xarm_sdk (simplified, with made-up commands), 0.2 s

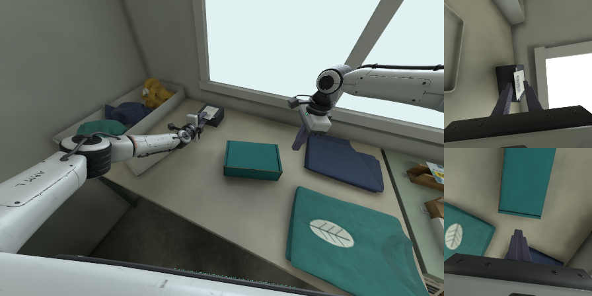R 562 -233 146, 0 0 -100, 100 0 0, 0. L 791 181 81, 95 -16 -26, 26 -4 96, 31. Base. Head 7 49. Camera 148 9 575, 66 8 -75, 12 -99 0
right.set_servo_cartesian([562.3, -232.7, 146.5, 179.9, -0.1, 90.2])
right.set_gripper_position(0)
left.set_servo_cartesian([791.1, 181.1, 81.2, 105.2, 0.1, 80.7])
left.set_gripper_position(206)
base.move(0.0, 0.0, 0.0)
head.move(6.7, 48.7)

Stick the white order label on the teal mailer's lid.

right.set_servo_cartesian([562.5, -232.7, 146.0, 179.9, -0.1, 90.2])
left.set_servo_cartesian([791.3, 181.3, 80.7, 105.1, 0.0, 80.6])
left.set_gripper_position(0)
head.move(6.7, 48.5)
